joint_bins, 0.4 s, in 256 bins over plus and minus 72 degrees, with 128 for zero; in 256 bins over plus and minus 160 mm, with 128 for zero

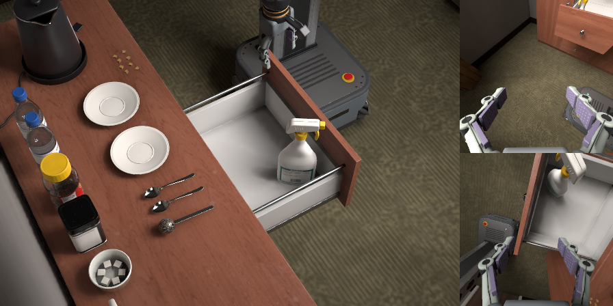R joints -8 57 105 59 -86 -2, 415 -409 341, 6 6 -100, 25 -97 -4, 82. L joints -14 51 101 89 -53 118, 475 291 344, 45 -58 -68, -81 -59 -2, 106. Torso joints 800. Camera 1393 -1098 1615, -50 27 -82, 50 87 -1

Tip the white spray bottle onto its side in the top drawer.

149 115 103 124 127 81 164 128 128 128 128 128 128 255 128
